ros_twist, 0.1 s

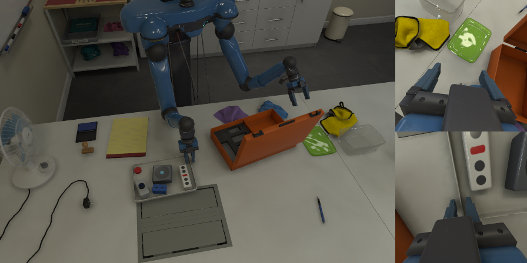R 528 -279 20, 23 -7 -97, -29 -96 0, 24. L 572 425 150, 64 4 -77, 6 -100 0, 94. Base. Camera 1293 -676 1182, -58 34 -74, 51 86 0

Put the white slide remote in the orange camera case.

right_twist: {linear: {x: 0.000, y: 0.000, z: 0.060}, angular: {x: 0.00, y: 0.00, z: 0.00}}
right_gripper: {position: 0.024}
left_twist: {linear: {x: 0.000, y: 0.000, z: 0.060}, angular: {x: 0.00, y: 0.00, z: 0.00}}
left_gripper: {position: 0.094}
cmd_vel: {linear: {x: 0.000, y: 0.000}, angular: {z: 0.00}}
